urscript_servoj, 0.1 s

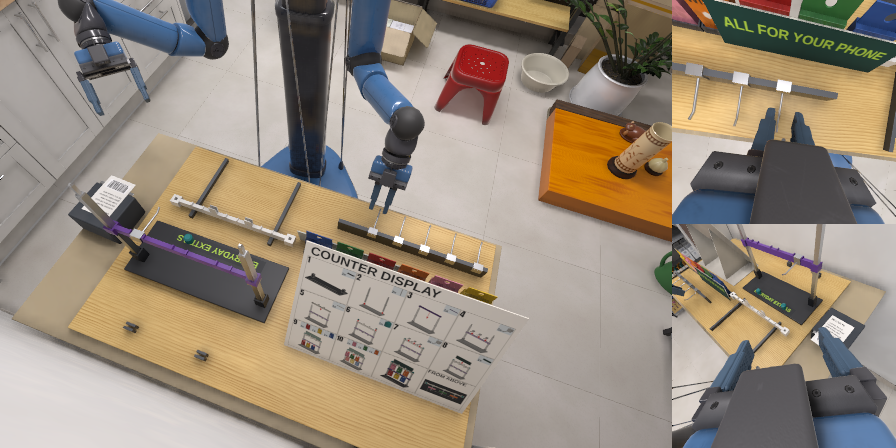R joints 48 -3 133 60 -108 -54, 416 -313 1112, 66 50 -56, 61 -79 0, 94. L joints 25 -8 118 17 -86 -33, 459 323 941, 48 -9 -87, -17 -99 1, 26. Torso joints 762. Base. Camera 985 257 1763, -48 -4 -88, -18 98 5
servoj([0.8364, -0.0587, 2.3268, 1.0520, -1.8862, -0.9351]) # right
rq_move(0) # right
servoj([0.4387, -0.1326, 2.0531, 0.2904, -1.4927, -0.5673]) # left
rq_move(185) # left
set_torso([0.762])
set_base([0.000, 0.000, 0.0000])

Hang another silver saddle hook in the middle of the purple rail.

servoj([0.4410, -0.1264, 2.0090, 0.2872, -1.4566, -0.5797]) # left
set_base([0.000, 0.000, -0.0003])
